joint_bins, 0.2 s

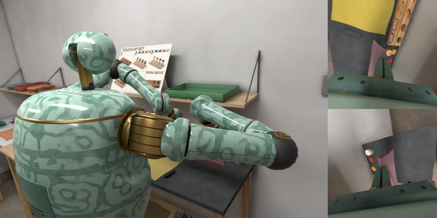R joints 72 56 -66 133 90 -113 18, 457 -224 210, 52 -1 -86, -86 1 -52, 2. L joints 121 0 -117 108 98 -80 44, 454 -35 209, 52 1 -85, 85 0 52, 2. Torso joints 363. Base. Camera -304 -580 613, 74 61 -28, 61 -79 -9

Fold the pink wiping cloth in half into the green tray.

131 129 131 141 113 125 137 0 143 126 126 139 118 119 147 3 128 128 128 128
